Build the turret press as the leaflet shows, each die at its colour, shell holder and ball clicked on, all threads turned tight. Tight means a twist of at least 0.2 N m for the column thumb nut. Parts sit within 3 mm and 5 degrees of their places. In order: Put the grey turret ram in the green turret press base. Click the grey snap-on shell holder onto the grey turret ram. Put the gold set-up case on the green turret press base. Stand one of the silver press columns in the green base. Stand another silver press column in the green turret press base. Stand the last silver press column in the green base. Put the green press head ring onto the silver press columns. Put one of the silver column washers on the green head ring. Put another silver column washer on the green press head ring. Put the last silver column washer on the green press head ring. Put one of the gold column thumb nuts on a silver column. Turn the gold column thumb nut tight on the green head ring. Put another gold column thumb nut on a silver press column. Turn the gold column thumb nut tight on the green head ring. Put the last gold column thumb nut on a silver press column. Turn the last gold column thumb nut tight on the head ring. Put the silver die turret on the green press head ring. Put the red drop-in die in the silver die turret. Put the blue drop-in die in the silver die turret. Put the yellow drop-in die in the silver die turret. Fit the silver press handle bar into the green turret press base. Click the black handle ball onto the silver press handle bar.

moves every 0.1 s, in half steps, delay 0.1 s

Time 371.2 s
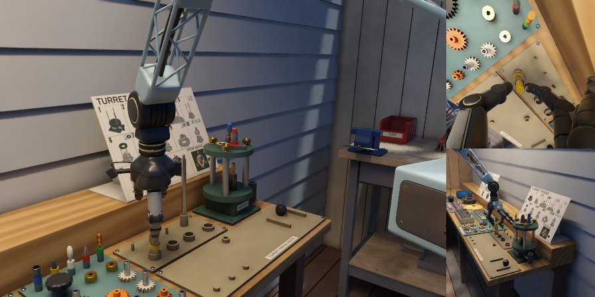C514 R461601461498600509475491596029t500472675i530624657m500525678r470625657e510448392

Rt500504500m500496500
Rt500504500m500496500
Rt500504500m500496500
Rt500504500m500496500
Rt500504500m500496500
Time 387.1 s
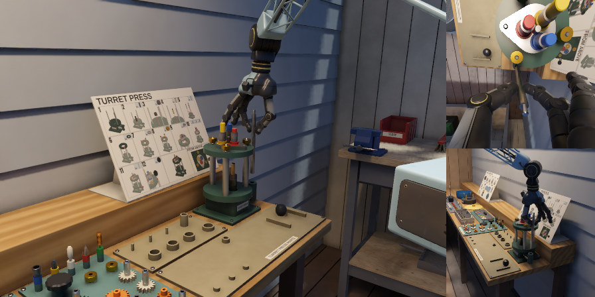C514 R526560559492600505417491555007t500484675i530598675m500514677r470595676e562447453

R500504500
R500502500
R502502499
hold
hold
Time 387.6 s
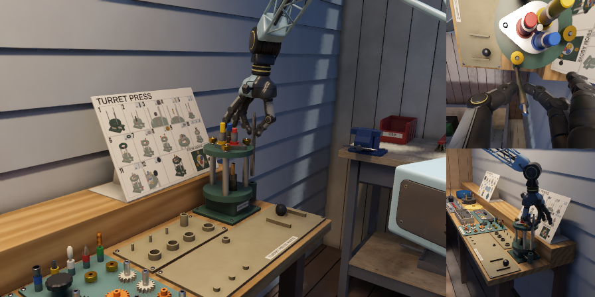C514 R526562559492600505417490555007t500484675i530598675m500514677r470595676e562448453

hold
R502510499
R502522499503500500500
R502530499
R500528497
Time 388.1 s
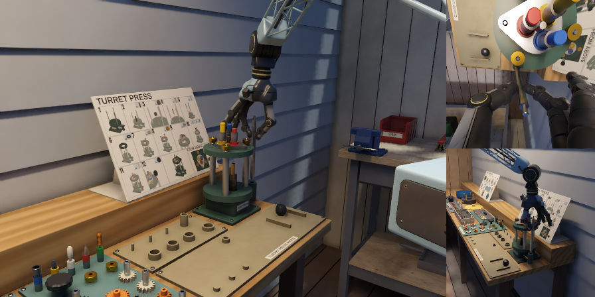C514 R526565559491599506417490555007t500484675i530598675m500514677r470595676e561449453

R500520497
R500510500
R500502500
hold
hold
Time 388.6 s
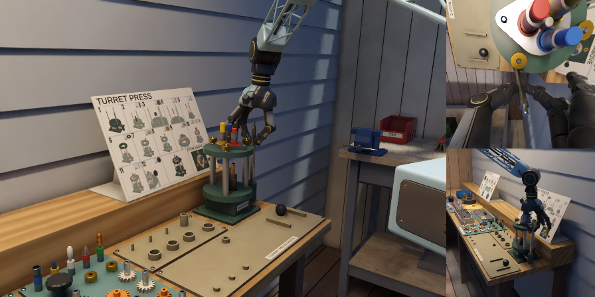C514 R526570559491599506417490555007t500484675i530598675m500514677r470595676e561451454

hold
R500512500
R500526500
R500532500
R500528500
R502518499
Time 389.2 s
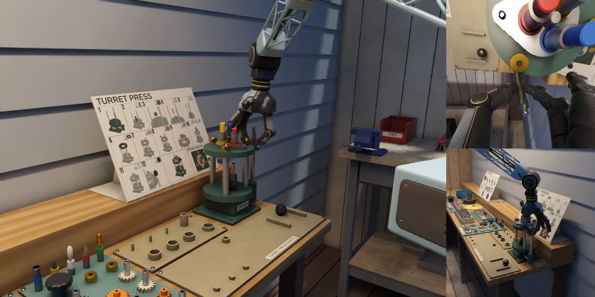C514 R526574559491599506417490555007t500484675i530598675m500514677r470595676e561453455

R502510499
hold
R502502499
hold
R500502500
R500504500t500516493i500499500m500475488
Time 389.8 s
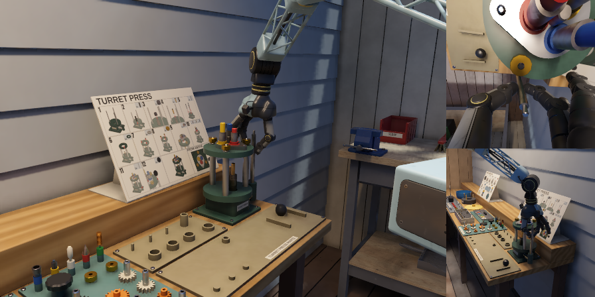C514 R526577558491599506417489555007t500484675i530598675m500514677r470595676e561454456

R500502500t500506498m500491497
R500500500t500499500i500501500m500500501
Ri500501500m500501500
Rt500499500
Rt500499500m500500499
R500496500t500497499m500502499
R500482500t500492500i500509495m500507500r500510495
R500462500t500488500i500515491m500511500r500517491
R502440499t500487500i500515490m500512500r500517491
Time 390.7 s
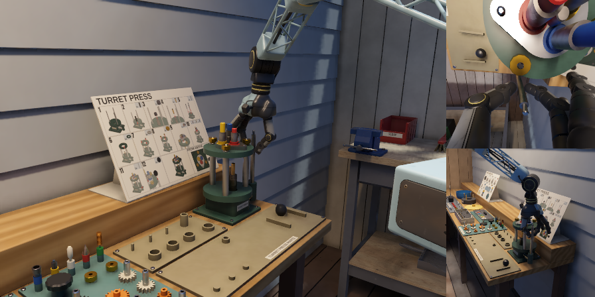C514 R526575559491599506417490555016t500479675i530599675m500519677r470596675e561453456

R502424499t500488500i500514490m500512500r500516489
R500422500t500491500i500513490r500514489
R500432500499502498500i500511492r500511491e498476484
R502452499499508498500e495484486
R501470494498516501500i500503497r500504497e495486486
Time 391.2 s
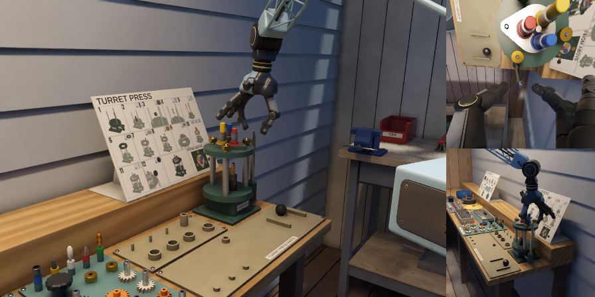C514 R527557559492599506417489555046t500464676i530622660m500534678r470621660e562445452

R507484490498530501500e490484483
R513494483499544498500i500503497e482484479
R515500479499560498500
R515504477499572498500
R518508474499578498500
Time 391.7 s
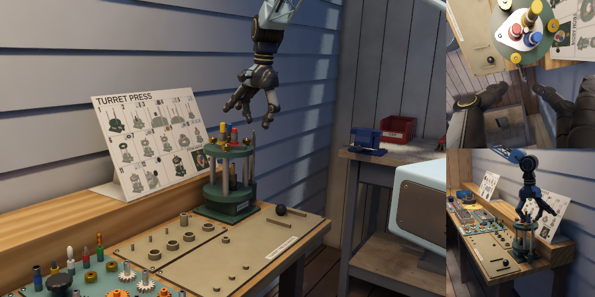C514 R529554555494600508440490580048t500463676i530622660m500534678r470625657e559440446

R520512473499580498500
R520514473499580498500
R518514474497580500500e458508473
R518518474497580500500
R518520474499580498500
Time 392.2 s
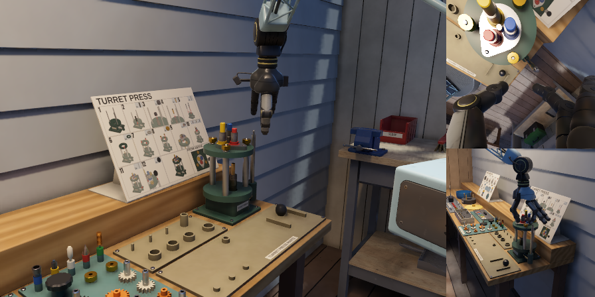C514 R534556548500600508511492599048t500463676i530622659m500534678r470625657e549439439

R518520474500580500500
R520520473498580501500
R520524473498580501500
R521526475498580501500
R518528474498580501500e466526488
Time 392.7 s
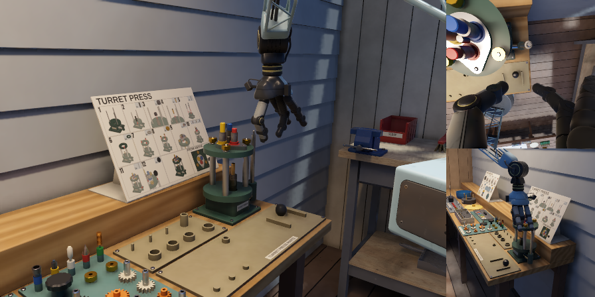C514 R539562541504600505576494564048t500463676i530622659m500534678r470625657e541443434

R520530476498580501500
R518538474500578500500
R521542475500578500500
R521554475498578501500
R519564479498574501500
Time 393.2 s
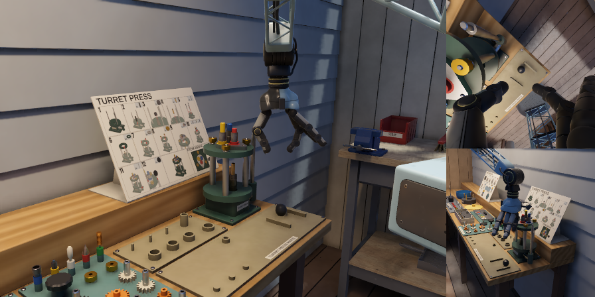C514 R544572534505600500600495495048t500463676i530622659m500534678r470625657e533449432

R513578483500550500500e477552509
R506584491500526500500e482554513
R502588496e490554520
R503584500500502500500
R502570499
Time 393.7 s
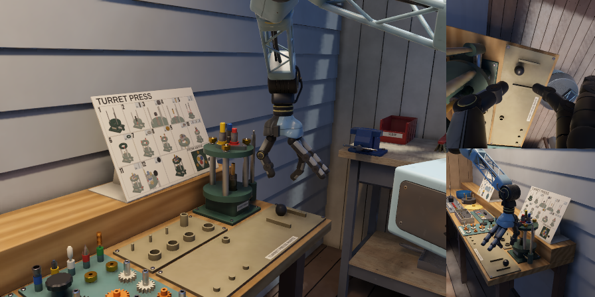C514 R547592530504600497590495456048t500463676i530622659m500534678r470625657e529463435

R502550499
R500530500
R500518500
R500512500
R500508500
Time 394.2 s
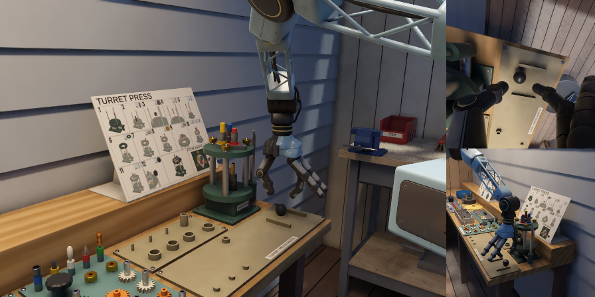C514 R547605530504600497590495456048t500463676i530622659m500534678r470625657e528470439

R500504500
hold
hold
R502514499
R502528499
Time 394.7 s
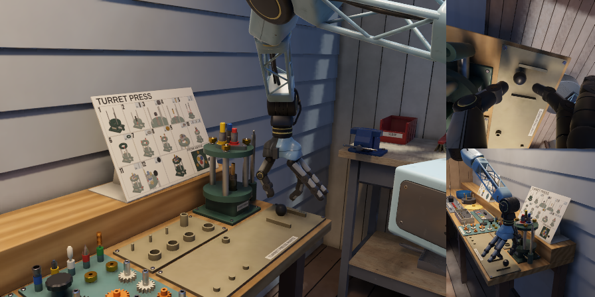C514 R547606530504600498590496456048t500463676i530622659m500534678r470625657e528471439

R502538499
R500538500
R502534499502500499500
R500526500e494522502
R500516500e496514501
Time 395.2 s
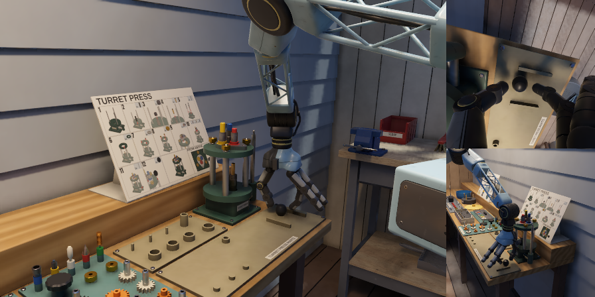C514 R548615530504600498590495456048t500463676i530622659m500534678r470625657e528476441

R500510500e498508501
Re500504503
R502502499
hold
hold
